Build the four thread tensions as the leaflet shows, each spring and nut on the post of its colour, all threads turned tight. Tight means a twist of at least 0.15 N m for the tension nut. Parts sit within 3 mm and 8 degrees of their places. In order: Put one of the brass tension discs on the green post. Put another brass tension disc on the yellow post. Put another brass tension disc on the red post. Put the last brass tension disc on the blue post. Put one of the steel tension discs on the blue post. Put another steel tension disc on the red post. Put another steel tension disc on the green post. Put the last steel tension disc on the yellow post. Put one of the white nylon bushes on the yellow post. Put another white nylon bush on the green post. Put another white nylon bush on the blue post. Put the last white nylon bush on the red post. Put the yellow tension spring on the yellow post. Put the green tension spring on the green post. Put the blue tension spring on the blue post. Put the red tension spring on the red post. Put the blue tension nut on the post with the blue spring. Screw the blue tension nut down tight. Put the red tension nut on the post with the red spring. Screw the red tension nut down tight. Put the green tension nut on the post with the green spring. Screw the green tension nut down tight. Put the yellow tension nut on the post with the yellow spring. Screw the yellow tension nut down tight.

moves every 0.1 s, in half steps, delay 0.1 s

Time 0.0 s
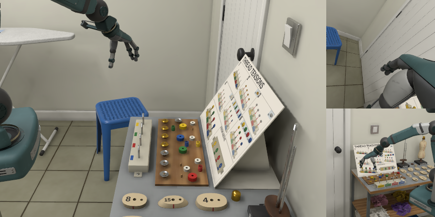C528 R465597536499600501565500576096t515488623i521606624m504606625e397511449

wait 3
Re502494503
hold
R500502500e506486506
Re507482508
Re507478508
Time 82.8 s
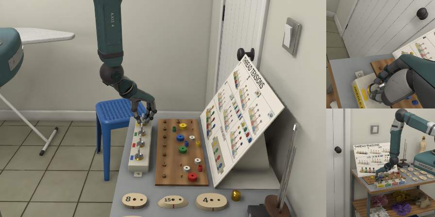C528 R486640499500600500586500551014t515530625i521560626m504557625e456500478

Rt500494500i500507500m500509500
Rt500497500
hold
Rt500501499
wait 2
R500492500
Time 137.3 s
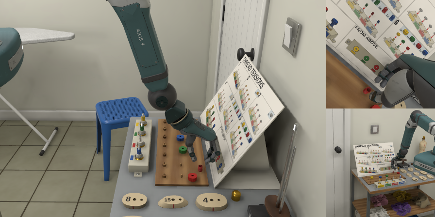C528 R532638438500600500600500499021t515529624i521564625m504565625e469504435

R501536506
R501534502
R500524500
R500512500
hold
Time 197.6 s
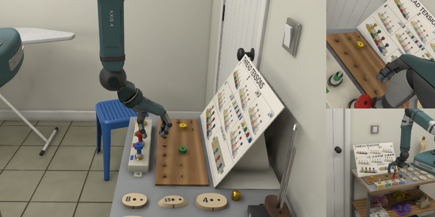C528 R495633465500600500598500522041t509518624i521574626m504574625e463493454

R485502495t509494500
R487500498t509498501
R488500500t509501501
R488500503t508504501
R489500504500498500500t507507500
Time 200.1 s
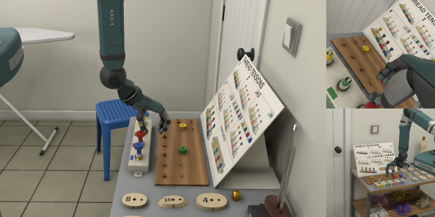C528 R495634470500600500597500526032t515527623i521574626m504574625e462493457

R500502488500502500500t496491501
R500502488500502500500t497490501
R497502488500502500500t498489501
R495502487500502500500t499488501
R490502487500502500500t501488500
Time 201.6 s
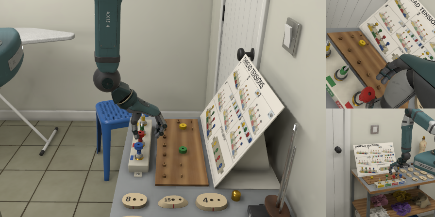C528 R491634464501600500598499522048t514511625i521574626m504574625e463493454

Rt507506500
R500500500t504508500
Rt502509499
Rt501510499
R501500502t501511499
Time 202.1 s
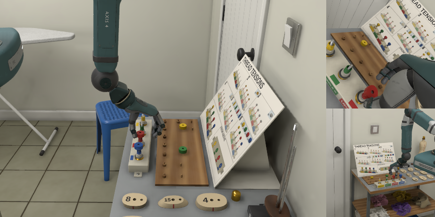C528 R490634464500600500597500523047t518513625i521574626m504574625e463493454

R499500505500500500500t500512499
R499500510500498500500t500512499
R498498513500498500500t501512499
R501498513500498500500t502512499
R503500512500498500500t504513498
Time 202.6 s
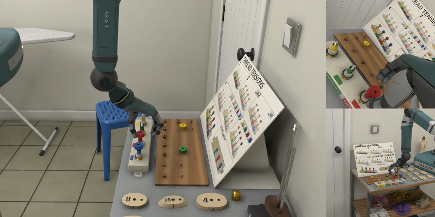C528 R489634466500600500597500524043t514516625i521574626m504574625e462493456

R502500515499492498500
R493500520493482495500t506513498
R485498522487474494500t506513498
R480498517484470493500t504512498
R479500508484470493500t500501500
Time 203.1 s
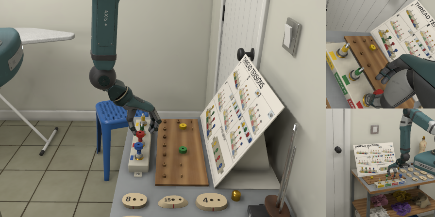C528 R487634470503600494593500536034t518525623i521574626m504574625e461493459

R483502498483474491500t497493502
R489502493483474491500t497491502
R494502490482474489500t497493501
R496500486483476487500
R498500485482476485500t499498500
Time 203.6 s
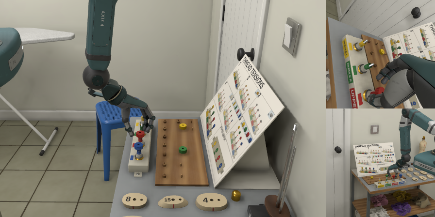C528 R484634469514597480581500559038t516521624i521574626m504574625e461494461

R502502487481476483500
R502502492482474481500
R500502496482474481500
R496504498481474479500
R495504499484478481500
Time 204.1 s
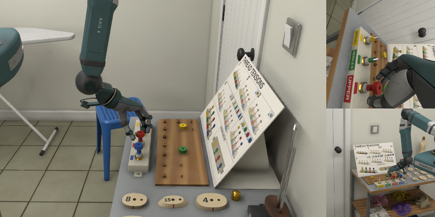C528 R484634466536588470565500576040t515519624i521574626m504574625e463498462

R497502499491488489500
hold
hold
Rt500504500i500496500m500497500
Rt500513500i500488500m500489500
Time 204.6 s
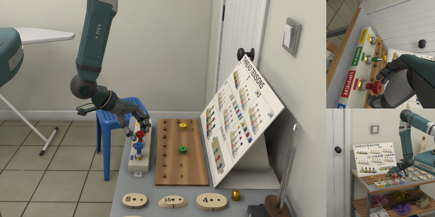C528 R484634465546582468557500582040t515519624i521574626m504574625e464502463

Ri500488500m500489500
Rt500512500i500488500m500488500
Rt500501499i500497499m500501500
Rt501511496i499490496m500499498
Rt503524489i499482492m500495496
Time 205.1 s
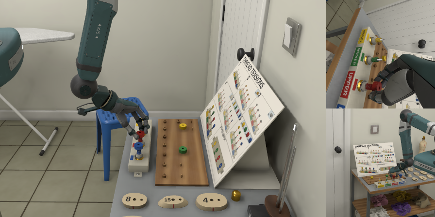C528 R484634466546583468557500582021t515530625i522566626m504565626e464502463

Rt504531486i499477490m501491495
Rt503529487m501492497
R500498500508510509500t503530487i498476491m501491497
R503496501518526522500m500491497
R506494499530542531500
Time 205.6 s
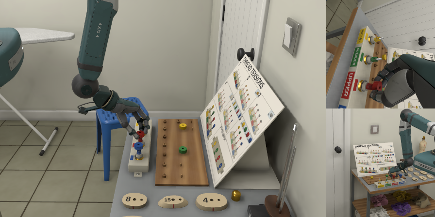C528 R485634466540586469561500579017t514532623i522564625m505563624e464501462

R507494496536554534500
R509494495539560531500t507531486
R506494494540562525500
R505494493542564520500
R504496491543566514500
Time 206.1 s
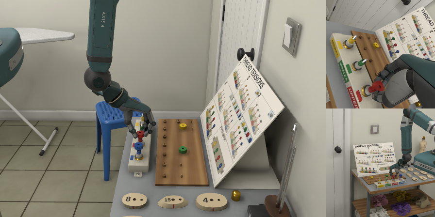C528 R485634466504600492593500537016t511532623i521563625m504562624e462494458

R502496492543564507500t510530487
R499498491545564502500
R497500490549562497500
R495500491551558491500t512531486
R495502491548550486500
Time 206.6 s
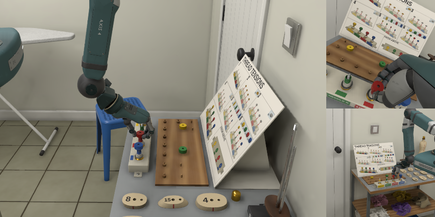C528 R485634465507594533598500479015t510533623i521563625m504563624e464497454

R496502493540540486500
R497502495524524490500t514530486i498477490
hold
hold
Rt513531486m500493498
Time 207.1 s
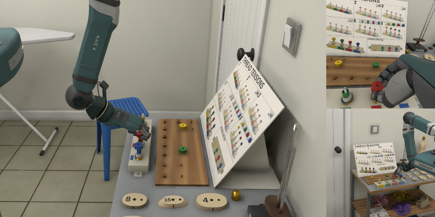C528 R485634465524583550590500457016t511532623i518564625m504562623e468507453

Rt511527489i502479492m500495499
Rt505512497i501491498m500498500
R500500500502502499500t500499500i499501500m500501500
Rt499497500i498503500m500503500
R500500500t500496500i499505500m500505500
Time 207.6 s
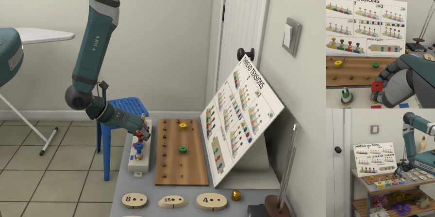C528 R485634465525582551590500456019t511530624i519566626m504563623e468507453

Rt502490500i500508499m500510501
Rt504490500i501507499
Rt503494501i502503500m501504502
R500500500498498501500t502498501
R501498502485488506500
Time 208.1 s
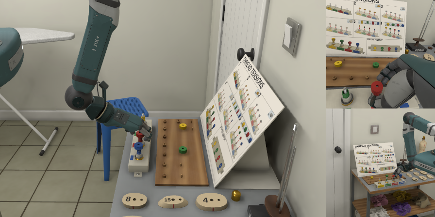C528 R485634465525582551590500456038t514520624i520573625m504573625e468507453

R505496504469472514500
R507496508452454514500i501500500
R505496509444438512500
R503496510443430505500m500501500
R502498511443426498500
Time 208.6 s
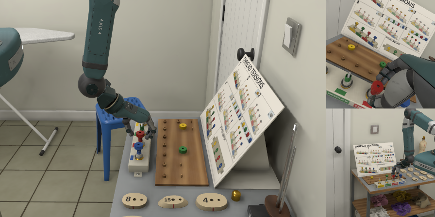C528 R485634465502598521600499494037t514520625i521573626m505572626e464497454

R499500510446424490500
R495500507449424484500
R492502507450424474500
R491504508452426465500
R490504506458438464500
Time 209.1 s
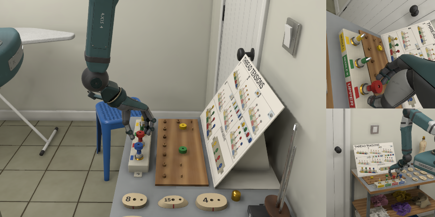C528 R485634465520595477579499561038t514520625i521573626m505573626e462494458

R492504502467452466500
R496502500480472477500
R497502499492490491500
hold
R500500500
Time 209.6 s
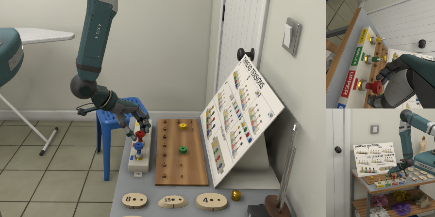C528 R484634465546582468557500582038t514520625i521573626m505573626e464502463

Rt501504500i500495500m500496500
Rt501513500i500487500m500487500
Ri500487500
Rt500512500i500496500
R499500498500500500500t500504498i499494497m500500498
R499500498t502517493i499486494m500496496
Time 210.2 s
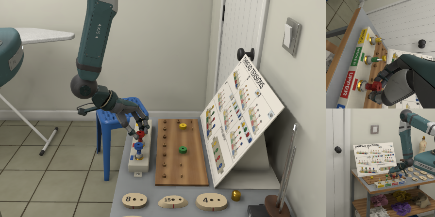C528 R484634466546582468557500582020t515529625i522565627m504564627e464502463

Rt503528487i499478491m500491494
Rt503529487i499477491m500490495
Rt503530487i498476491m500488496
R502498499508512509500
R504496500518526522500
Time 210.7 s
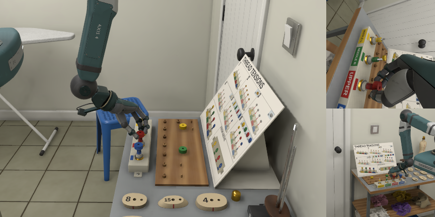C528 R484634466546583468557500582017t516532624i523564625m504564625e464502463

R507496496527540531500
R509496495536554534500
R508494493540562530500t506531486
R507494492540564525500
R506496490542564520500
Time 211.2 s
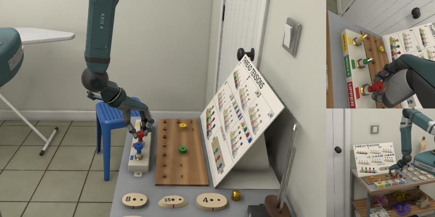C528 R485634466513598482585499553015t510532623i523562625m503562625e462494459

R505496488543566514500t512530487
R504496486543564507500t514530486
R501498486545564502500
R499500487549564497500t516530487m501488495
R496500489551560491500
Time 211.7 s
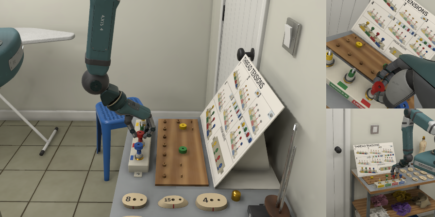C528 R485634466501598520600499496014t507533622i523561625m504563625e464495454

R494502490547550489500t519529487
R495504491540540486500
R496502493526524489500t522528487i496477489
hold
hold
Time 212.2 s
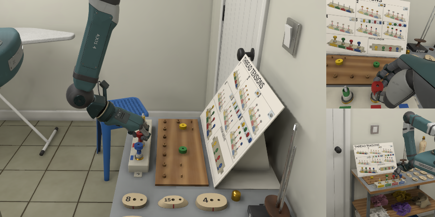C528 R485634465523583550590500457013t506535621i523563626m503563624e468506453

Rt521528487i502474489m501490496
Rt514524490i504478492m501495498
Rt507511497i501491497m500499499
R504498507t499499500i497500500m500502500
Rt499497500i496502500m499504501
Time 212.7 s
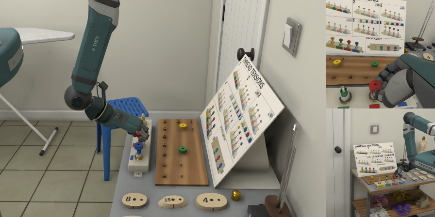C528 R484634464524583550590500456012t511535622i520565626m504559623e468507452

Rt500495500i498504500m500505501
Rt504490501i500506499m500509501
Rt506489502i502505499m501510501
Rt506492502i502502500m501509502
Rt503498501i503499500m500503501
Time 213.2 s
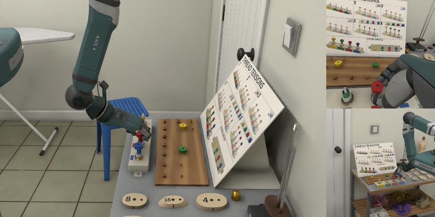C528 R485634465525583551590500456031t512525623i517572625m504569624e468507453

R500488500i503499500m500499500
R502472499i502499500m500498500
R516468500491494501500
R537472499480486502500
R550486499474480503500
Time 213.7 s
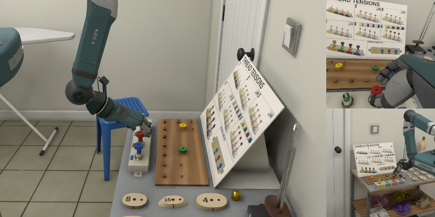C528 R486629465524584549591499458034t515523624i521571625m504571625e466501452

R555498498472478504500
R555506498472476504500
R555510498472476504500
R555514498474476503500
R553516499474474503500
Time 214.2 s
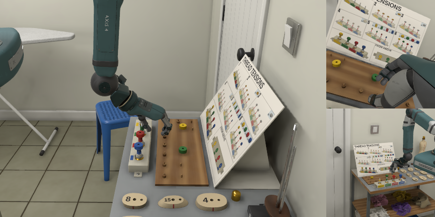C528 R500630464512595531598495479033t515523624i521571625m504571625e464494450

R552518498474474503500
R552518498475474505500
R552520498475474505500
R550522499477474504500
R538518498483480503500
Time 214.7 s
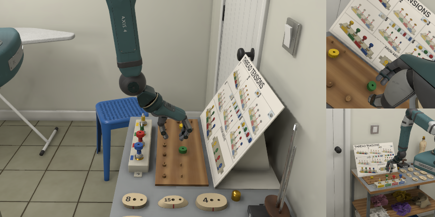C528 R514635463502600509600497504033t515523624i521571625m504571625e465498450

R525514499489486502500
R513508499
R504504500498498501500
hold
hold
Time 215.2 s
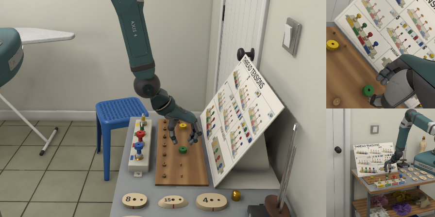C528 R520638462500600500599500516033t515523624i521571625m504571625e467501450

R499514503
R501530506
R500536504500498500500
R499534503
R500524500
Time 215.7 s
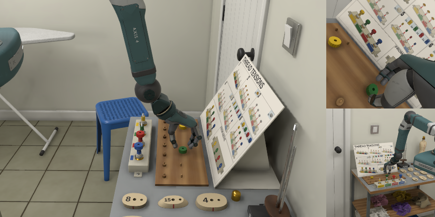C528 R520644463499600500599501516033t515523624i521571625m504571625e468506450

R500512500
hold
hold
hold
Rt500504500i500495500m500495500
hold
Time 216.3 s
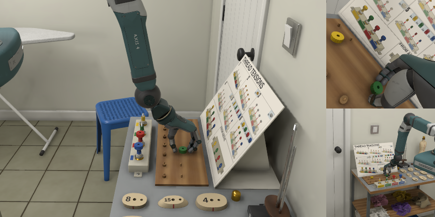C528 R520647463500600500599500517033t515523624i521571625m504571625e469509451

Rt500504500i500494500m500495500
Rt500504500i500494500m500495500
Ri500494500m500495500
Rt500504500i500499500m500495500
Rt500499500m500494500
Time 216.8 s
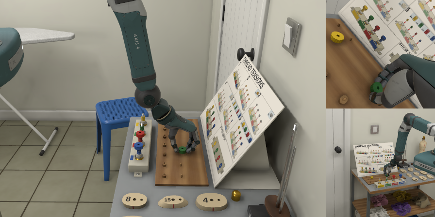C528 R520647463500600500599500517021t515527624i521563626m504563626e469509451

Rt501504499i500496499m500499499
Rt501506498i500493498
Rt500505499i500496499
R500494500t500505499
R500480500
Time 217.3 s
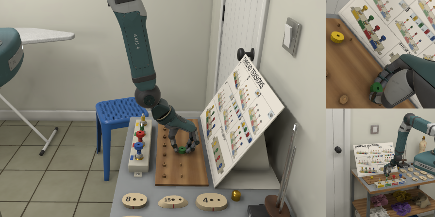C528 R520647463500600500599500517020t515528624i521562625m504562625e469509451

R488464507500498500500
R466452517500494500500
R443452529500492500500i500496499
R430454538500488500500t501506499
R423460543500486500500i500496499m500498499
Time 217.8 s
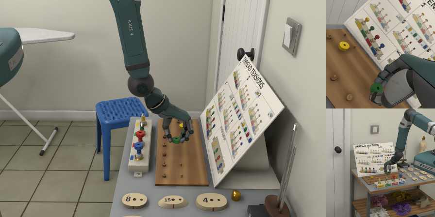C528 R513637466500600500598500520019t515528624i521561625m504563625e465499453

R419464545500486500500t500507499m500497499
R419466545501486502500
R424470544501484502500
R436478537500486500500
R456488528500490500500
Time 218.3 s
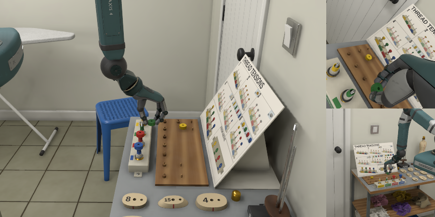C528 R492628478500600500594500533018t515529624i521561625m504562625e458487462

R473496518501494502500
hold
hold
hold
hold
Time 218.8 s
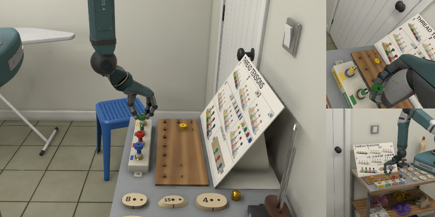C528 R486626481500600500593500538018t515529624i521561625m504562625e455485465

R499510505500498500500
R497520511
R499520510500498500500
R500514504
R500510500
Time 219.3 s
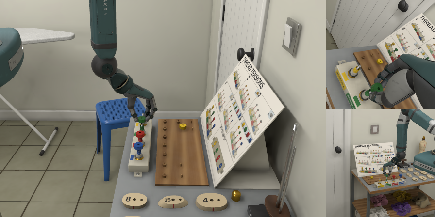C528 R485629483500600500592500539018t515529624i521561625m504562625e456488467

R499508498
R500506500
hold
hold
hold
R500504500
